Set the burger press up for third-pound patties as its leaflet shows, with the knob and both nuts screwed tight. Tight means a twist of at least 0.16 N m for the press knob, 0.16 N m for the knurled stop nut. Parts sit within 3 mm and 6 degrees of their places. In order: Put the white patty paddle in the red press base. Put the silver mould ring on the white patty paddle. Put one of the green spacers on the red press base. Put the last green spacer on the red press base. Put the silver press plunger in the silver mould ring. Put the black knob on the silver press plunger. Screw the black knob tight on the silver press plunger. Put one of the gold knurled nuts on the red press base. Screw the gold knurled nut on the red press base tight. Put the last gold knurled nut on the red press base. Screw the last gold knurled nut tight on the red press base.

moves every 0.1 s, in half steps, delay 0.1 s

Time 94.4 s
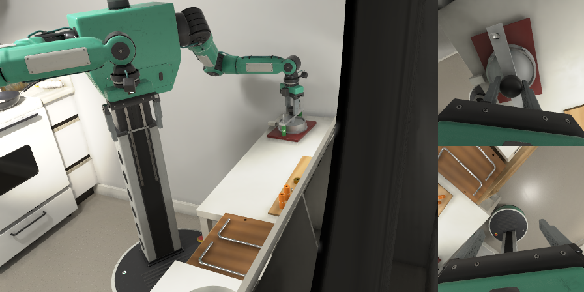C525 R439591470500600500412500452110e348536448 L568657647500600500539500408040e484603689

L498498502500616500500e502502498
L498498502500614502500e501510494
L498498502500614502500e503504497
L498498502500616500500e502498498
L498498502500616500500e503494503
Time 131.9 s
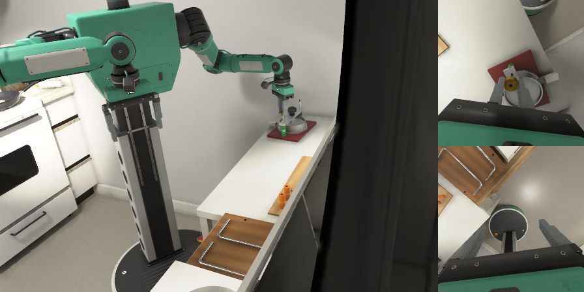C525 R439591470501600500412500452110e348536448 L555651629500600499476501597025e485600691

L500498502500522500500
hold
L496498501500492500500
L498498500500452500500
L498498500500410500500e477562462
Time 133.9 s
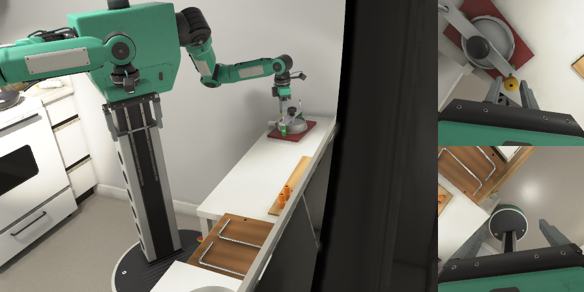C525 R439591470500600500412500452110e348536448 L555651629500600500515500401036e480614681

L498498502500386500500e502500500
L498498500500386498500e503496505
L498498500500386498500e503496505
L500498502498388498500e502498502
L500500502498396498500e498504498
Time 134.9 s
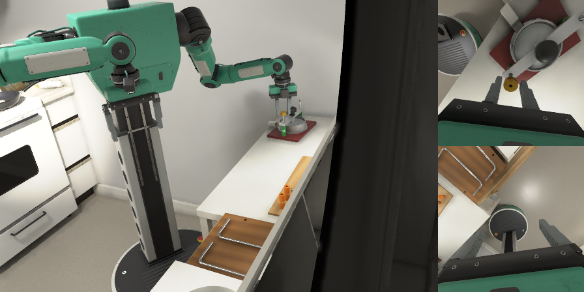C525 R439591470500600500412500452110e348536448 L555651629500600500600500506036e480614681

hold
hold
hold
L498498502500508500500
L498498502500548500500
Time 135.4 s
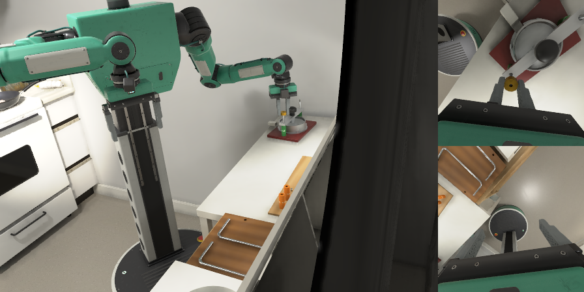C525 R439591471500600500412500452110e348536448 L555651629500600500600500504025e480614681

L498498502500590500500
L498498502500608500500e532426552
L498498502500612502500e527444536
L498498502500614502500e516466520
L498498502500614502500e509486508
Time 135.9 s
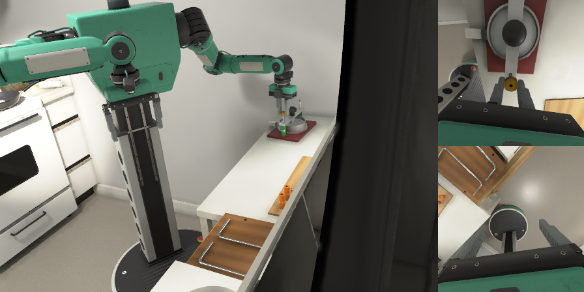C525 R439591471500600500412500452110e348536448 L555651629500600500567500426025e485601690

L498498502500614502500e504500501
L498498502500614500500e499508496
L498498502500612500500e502500498
L498498502502614500500e506496501
L498498502502614500500e504498501
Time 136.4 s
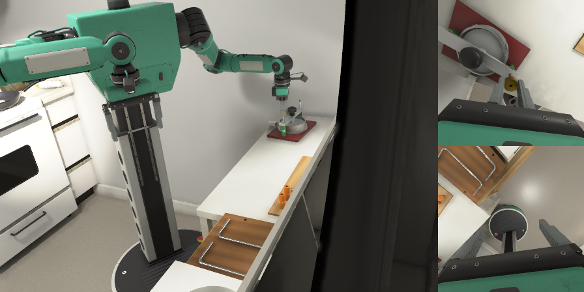C525 R439591470500600500412500452110e348536448 L555651629500600499478499403025e485600691

L498498502500614502500e502502498
L497498503500614500500e501504496
L497498503502612500500e502500498
L497498503502612500500e504500499
L497498503500614500500e502500498
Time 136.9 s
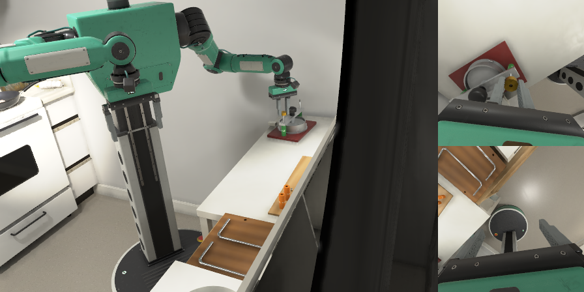C525 R439591470500600500412500452110e348536448 L555651629500600500401500484025e485600691

L497498503500612500500e506496501
L497498503500612500500e504496501
L498498502500614500500e503502497
L500498502502612500500e503506497
L500498502500612500500e501506496
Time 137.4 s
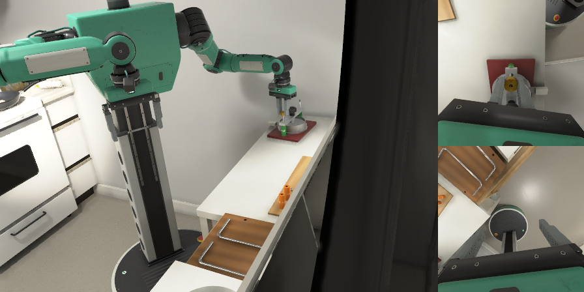C525 R439591470500600500412500452110e348536448 L555651629501600499438501579025e485599691

L500498502500606502515e504498501
L500498502502566500511
L500498502500524500500
L498498502500504500500
L496498501500492500500
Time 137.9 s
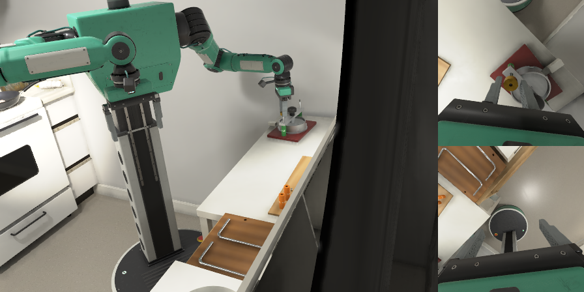C525 R439591471500600500412500452110e348536448 L556651629500600500495500600036e486599691

L496498501500452500500e488534481
L498498500500410498500
L498498500500390498500e474574449
L498498500500388500500e478566448
L498498502500388500500e493528476
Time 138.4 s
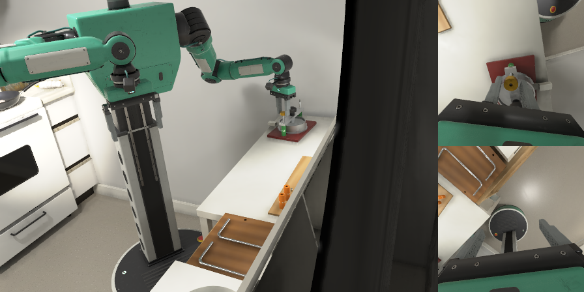C525 R439591470500600500412500452110e348536448 L555651629500600500434501575036e481609684

L498498502500388500500e503502497
L498500502500386500500e502500498
L498500502500386500500e501504496
L498498502500388500500e502504498
L498498502500388498500e503502497
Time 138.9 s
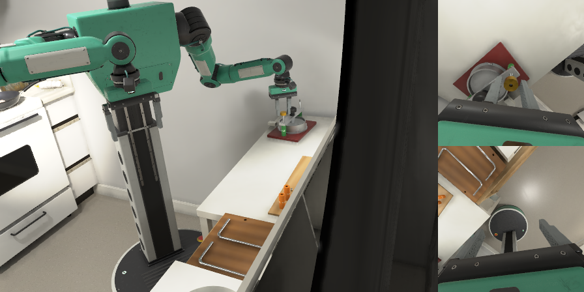C525 R439591471500600500412500452110e348536448 L555651629500600500401500488036e480614681

L500498502500386498500e504498499
L498498502500386500500e505494503
L498498502500388500500e505494503
L498498502500386500500e504498501
L498498500500386500500e502504498
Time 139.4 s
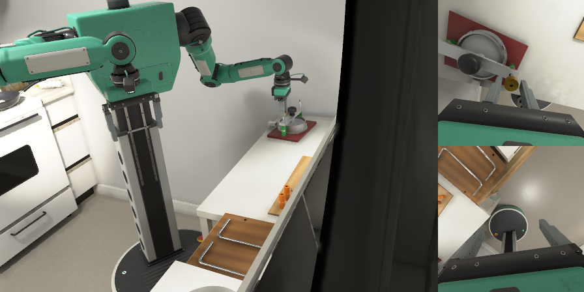C525 R439591471500600500412500452110e348536448 L555651629500600500473500404036e480613681

L498498500500388498500e501506494
L498498502500388498500e502498502
L498498502500388500500e502496502
L498498502500386500500e500502498
L498498502500386498500e498504498
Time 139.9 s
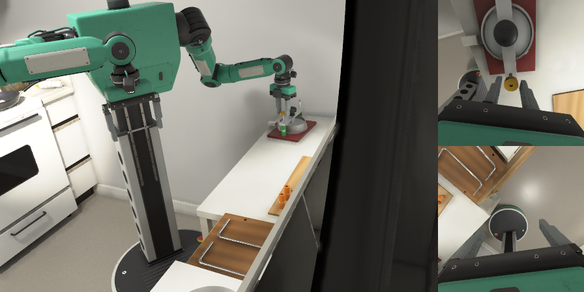C525 R439591470501600500412500452110e348536448 L555651629500600500571500430036e480613681

L498498502500386498500e500504498
L498498500500396498500e503496503
L498500500498436500500e503492507
L498498502498476500500
hold
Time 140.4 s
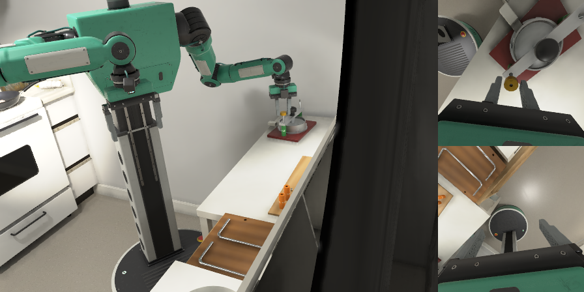C525 R439591470500600500412500452110e348536448 L555651629500600500600500505036e480613681

hold
L500500502500502500464
hold
L498498502
hold
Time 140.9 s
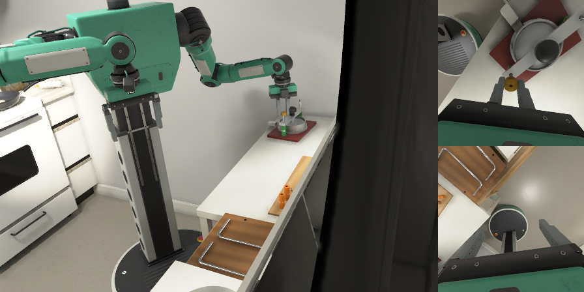C525 R439591470501600500412500452110e348536448 L555651629500600500600500505025e480613681

L498498500500508500500
L498498502500550500500
L498498502500594500500
L498498502500614500500e534424550
L498498502500618500500e524446532
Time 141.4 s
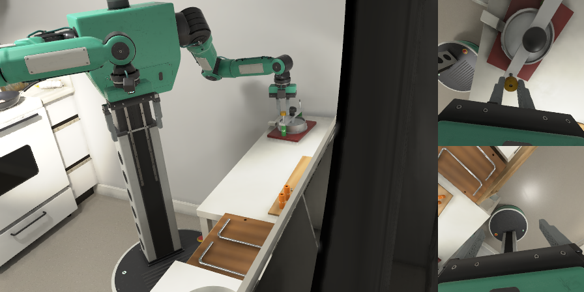C525 R439591470501600500412500452110e348536448 L555651629500600500591500459025e482607686

L498498502500618500500e510484508
L498498502500618500500e502500498
L498498502500618500500e507492504
L498498502500618500500e505490505
L498498502502618500500e504498501
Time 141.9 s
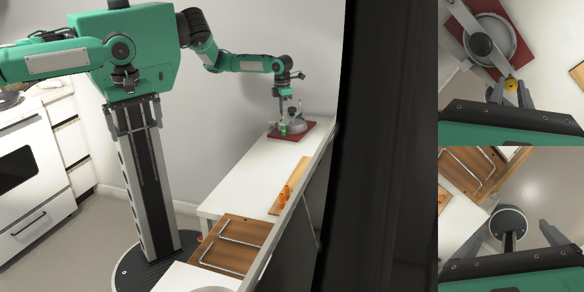C525 R439591470500600500412500452110e348536448 L556651629500600499503499400025e485599691

L498498502502618500500e503504497
L497498503500618502500e501506496
L497498503500616502500e501504496
L497498503502618500500e502502498
L497498503500620500500e502500500
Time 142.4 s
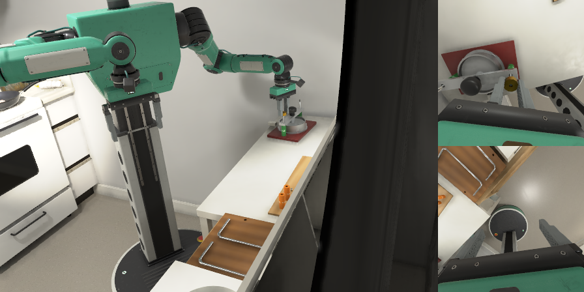C525 R439591470500600500412500452110e348536448 L555651629500600500412500452025e485600690

L497498503500618500500e504498501
L497498503502616500500e504496501
L497498503502618500500e504496501
L499498504500612500500e504498501
L499498504500584500500e502504498
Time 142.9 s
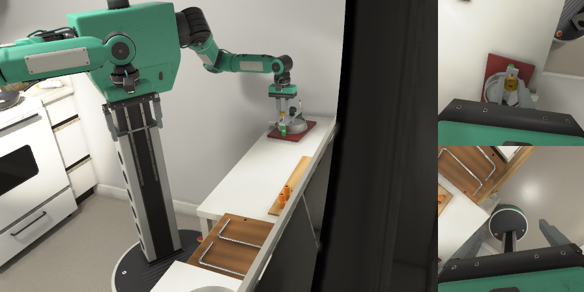C525 R439591470500600500412500452110e348536448 L555651629500600500418500557025e485599691

L499498504500558500500e502500500
L499498504500538500500e501504496
L500498502500526500500e496516489
L500498502500514500500
hold
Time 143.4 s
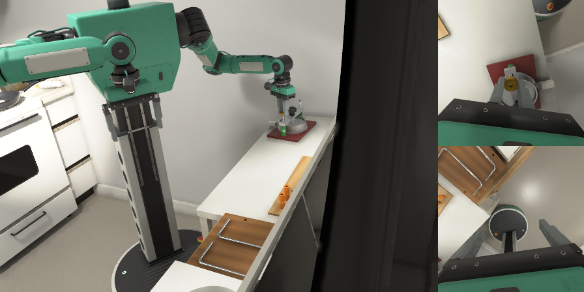C525 R439591470501600500412500452110e348536448 L555651629500600499450501586025e484601690

hold
L499498504500502500521
hold
hold
L498498500
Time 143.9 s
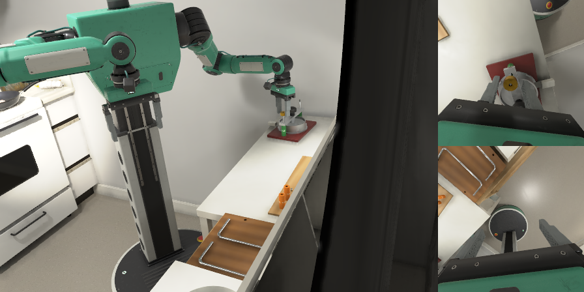C525 R439591470500600500412500452110e348536448 L555651629500600499451500587046e484601690

hold
hold
hold
hold
L501476496500498498500
L507454487500492498500
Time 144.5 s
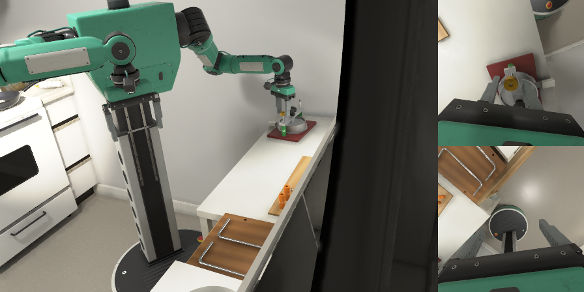C525 R439591470500600500412500452110e348536448 L555651629500600499451500587046e484601690

L525450458497478493500e542522476
L547458426494464490500e565542455
L561480405492452490500e585538447
L567502396490446490500e597522447
L567520396490446492500e587528439
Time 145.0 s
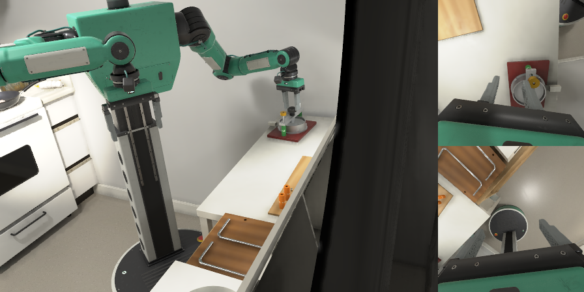C525 R439591470501600500412500452110e348536448 L565642614506600497430507572046e498607682

L565532397489446494500e572542421
L563540397489446494500e561550409
L561544398489446494500e550550402
L563546399489448496500e541550396
L563548399487448495500
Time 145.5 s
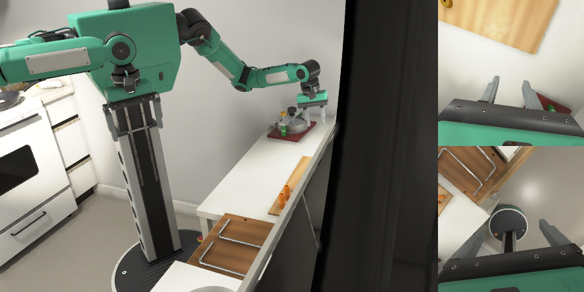C525 R439591471500600500412500452110e348536448 L583651586515599493405516527046e518618660

L562550401486448497500
L562550401484448497500
L562548403484450497500
L559546406486452497500
L550540419488460497500
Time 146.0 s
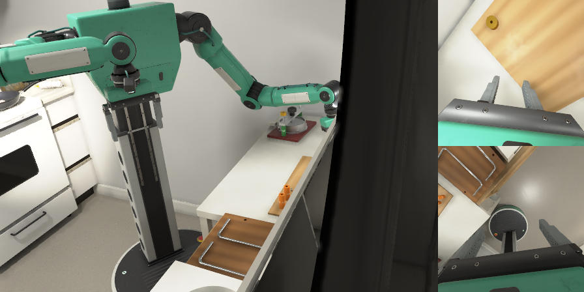C525 R439591471500600499412500452110e348536448 L602664558521597489404518476046e525628630

L539534433490466498500
L526522456492478498500
L514512474494488499500
L504506489496494499500
hold
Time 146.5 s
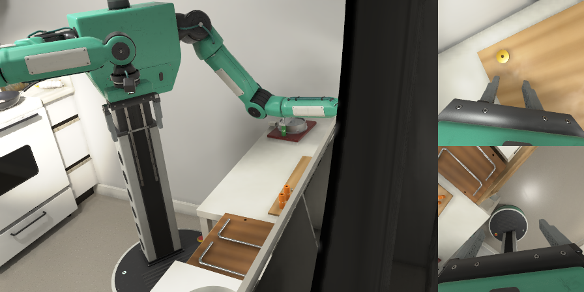C525 R439591470500600500412500452110e348536448 L612672543524596488415515450046e528629610

hold
hold
L519504496505500507500
L541508488509498514500
L549510480513498523500
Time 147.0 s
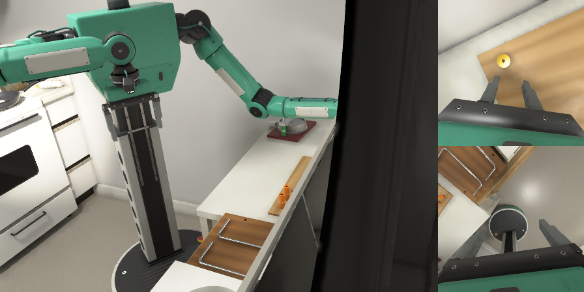C525 R438591471501600499412500452110e348536448 L615673541521597490415513449046e530628608

L544514477516500530500
L529510482513500525500
L508508491507500516460
L498504500503500507460
L497498503502500500464
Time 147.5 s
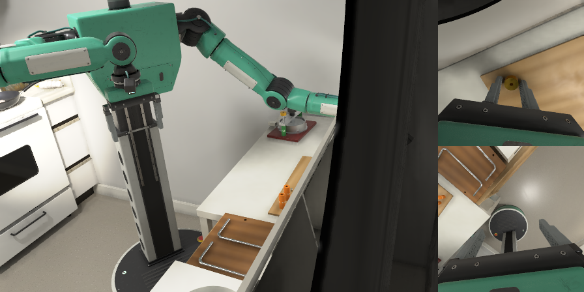C525 R439591470500600500412500452110e348536448 L624677536500600500413500450027e544612587

hold
hold
L489492502498500498500
L480486506497500495500
L468484516
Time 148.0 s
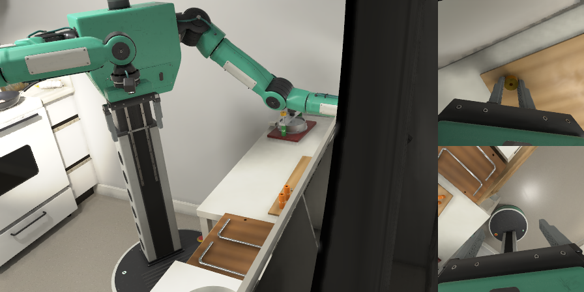C525 R439591470500600500412500452110e348536448 L623677537501600500413501450027e544613587

L458486524
L454488523502500502500
L455488521501500504500
L464488515
L477490511
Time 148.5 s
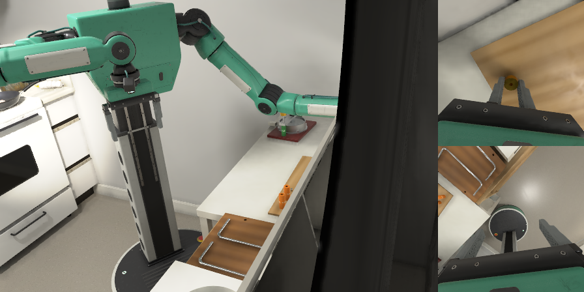C525 R439591471500600500412500452110e348536448 L613674542501600500413501450027e537622598

L487492505
hold
hold
hold
L488500520e488510508
L475500540
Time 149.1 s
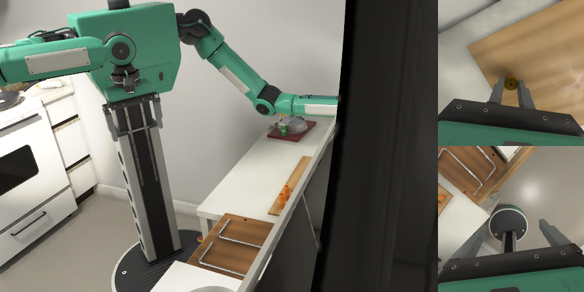C525 R439591470500600500412500452110e348536448 L610673543501600500413500450027e536623601

L459496567498498498500
L448488589499498496500
L443482602498498498500
L447474605498498498500
L453464606498496500500
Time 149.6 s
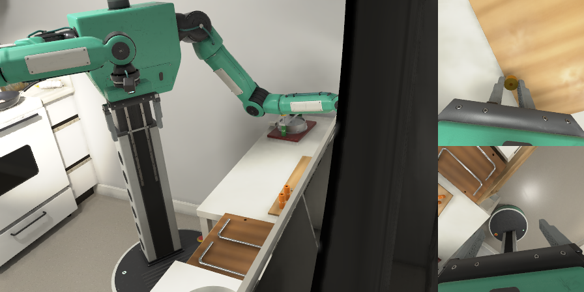C525 R439591471500600500412500452110e348536448 L601672559503600499414502449027e525630620

L458454608500496502500
L469446606502496502500
L479442606502496502500e489468590
L485438609503494503500e507434618
L489438610503494505500e515408630
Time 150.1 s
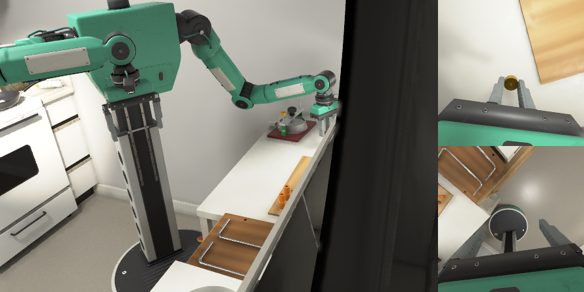C525 R439591470500600500412500452110e348536448 L590659591503600498416502446027e515628646

L493440611501494504500e512394627
L495444609500494502500e500396615
L493450611500494502500e478426585
L488462612502494502500
L485476617502492502500
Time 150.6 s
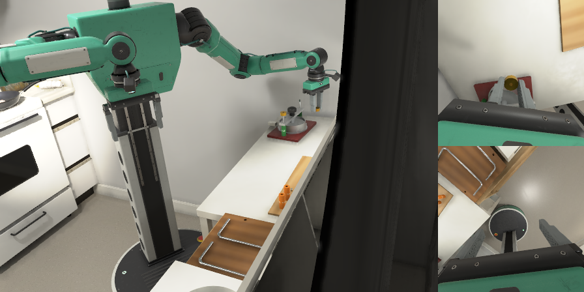C525 R439591471500600500412500452110e348536448 L588644622501600499419500442027e514604677

L483488619502494500500
L476502620502494500500
L474512613500494500500
L476518593500494498500e448504515
L478520573e458512503
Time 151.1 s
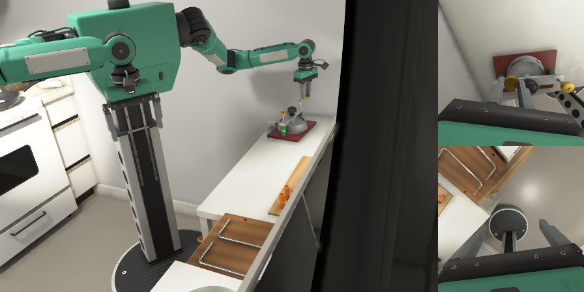C525 R439591471500600500412500452110e348536448 L584643653500600499423499437027e498601687

L483516550502498500500
L490510528
L495504513
hold
hold
